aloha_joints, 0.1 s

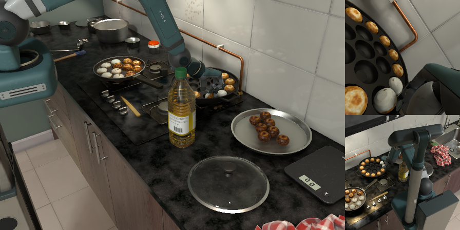R joints 3 62 95 -24 -14, 697 -27 78, 19 -16 -97, 98 14 16, 0, tips 21 44 80, 17 48 125, 6 44 74. Torso joints 871. Base. Camera 95 -955 708, 35 76 -55, 90 -43 -3
[0.053, 1.078, 1.662, -0.427, -0.246, 0.00, 0.021, 0.044, 0.080, 0.017, 0.048, 0.125, 0.006, 0.044, 0.074, 0.871, 0.000, 0.000, 0.000]

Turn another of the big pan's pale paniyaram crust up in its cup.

[0.021, 1.021, 1.749, -0.466, -0.249, 0.00, 0.021, 0.044, 0.080, 0.017, 0.048, 0.125, 0.006, 0.043, 0.075, 0.871, 0.000, 0.000, 0.000]
